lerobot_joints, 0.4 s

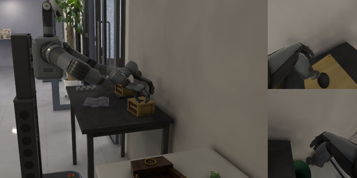R joints 42 77 -71 121 8 -72 117, 595 -285 976, 35 -3 -94, 77 -56 31, 36, tips 17 20 123, 26 73 125, 6 73 124, -15 73 121. L joints 56 7 -53 66 12 -77 76, 687 -66 952, 5 -7 -100, -97 -23 -4, 57, tips 17 -10 124, 27 -84 125, 6 -84 124, -16 -84 121. Torso joints 712. Base. Camera 154 -1732 1460, 25 93 -26, 97 -25 2
{"right_j1.pos": 42.4, "right_j2.pos": 76.6, "right_j3.pos": -71.0, "right_j4.pos": 120.8, "right_j5.pos": 8.0, "right_j6.pos": -71.9, "right_j7.pos": 117.4, "right_grip.pos": 38, "right_thumb_x.pos": 17.3, "right_thumb_y.pos": 20.1, "right_thumb_z.pos": 123.3, "right_index_x.pos": 25.9, "right_index_y.pos": 72.6, "right_index_z.pos": 124.5, "right_middle_x.pos": 5.6, "right_middle_y.pos": 72.7, "right_middle_z.pos": 124.4, "right_ring_x.pos": -15.0, "right_ring_y.pos": 73.5, "right_ring_z.pos": 121.1, "left_j1.pos": 56.0, "left_j2.pos": 6.9, "left_j3.pos": -53.3, "left_j4.pos": 66.2, "left_j5.pos": 12.4, "left_j6.pos": -77.4, "left_j7.pos": 75.8, "left_grip.pos": 60, "left_thumb_x.pos": 17.3, "left_thumb_y.pos": -10.0, "left_thumb_z.pos": 123.9, "left_index_x.pos": 26.9, "left_index_y.pos": -83.9, "left_index_z.pos": 125.0, "left_middle_x.pos": 5.6, "left_middle_y.pos": -83.6, "left_middle_z.pos": 124.4, "left_ring_x.pos": -15.9, "left_ring_y.pos": -83.9, "left_ring_z.pos": 121.1, "t1.pos": 711.9, "forward.pos": 0.0, "left.pos": 0.0, "turn_left.pos": 0.0}

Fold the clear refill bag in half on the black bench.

{"right_j1.pos": 42.5, "right_j2.pos": 76.4, "right_j3.pos": -71.1, "right_j4.pos": 120.5, "right_j5.pos": 8.1, "right_j6.pos": -71.9, "right_j7.pos": 117.2, "right_grip.pos": 37, "right_thumb_x.pos": 17.2, "right_thumb_y.pos": 20.5, "right_thumb_z.pos": 123.4, "right_index_x.pos": 26.0, "right_index_y.pos": 72.2, "right_index_z.pos": 124.9, "right_middle_x.pos": 5.6, "right_middle_y.pos": 72.9, "right_middle_z.pos": 124.1, "right_ring_x.pos": -15.3, "right_ring_y.pos": 73.6, "right_ring_z.pos": 121.1, "left_j1.pos": 56.1, "left_j2.pos": 6.8, "left_j3.pos": -53.3, "left_j4.pos": 65.7, "left_j5.pos": 12.5, "left_j6.pos": -77.1, "left_j7.pos": 75.7, "left_grip.pos": 60, "left_thumb_x.pos": 17.2, "left_thumb_y.pos": -10.1, "left_thumb_z.pos": 123.9, "left_index_x.pos": 27.2, "left_index_y.pos": -84.1, "left_index_z.pos": 125.0, "left_middle_x.pos": 5.6, "left_middle_y.pos": -83.8, "left_middle_z.pos": 124.4, "left_ring_x.pos": -16.1, "left_ring_y.pos": -84.1, "left_ring_z.pos": 121.2, "t1.pos": 711.8, "forward.pos": -64.9, "left.pos": 0.1, "turn_left.pos": -0.1}
